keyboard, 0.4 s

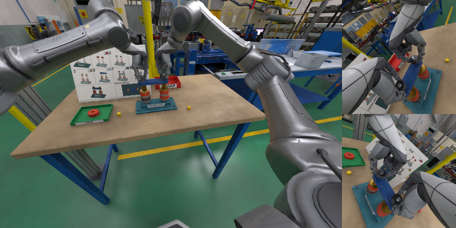R -36 197 543, 0 100 0, -64 0 77, 15, tips 15 28 134, 16 72 135, 7 48 68, -11 46 61. L -133 197 523, 0 100 0, -37 0 -93, 16, tips 15 -28 134, 17 -71 136, 7 -48 68, -11 -45 60. Base. Camera 371, 0 63 78, 100 0 0

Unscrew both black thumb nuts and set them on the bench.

R> d11 r37 w2 e2 x15 L> a11 r37 s3 q3 x15 thumb 0 0 1
